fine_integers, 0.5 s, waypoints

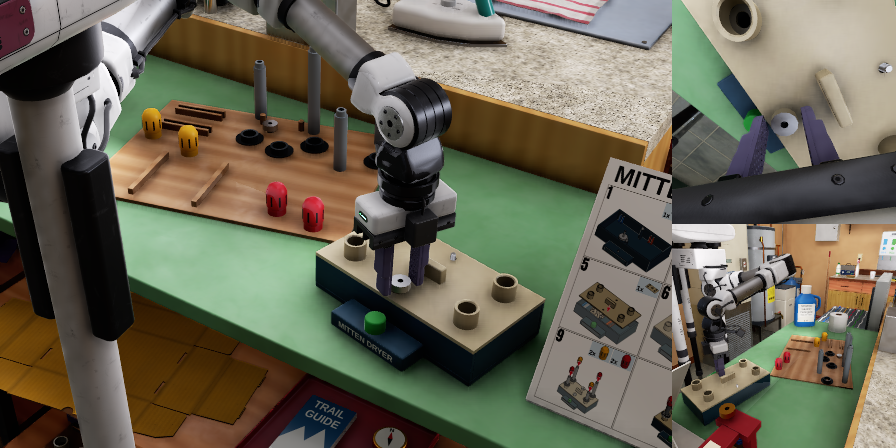R 484 -308 79, 0 0 -100, 81 -58 0, 35. Base. Camera -363 -627 768, 75 36 -56, 45 -90 2
48423,-30775,7860,-27908,-14309,4,3472,0,0,0

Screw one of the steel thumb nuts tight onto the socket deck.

48408,-30780,7852,-27897,-14329,-2,0,-15,2,0
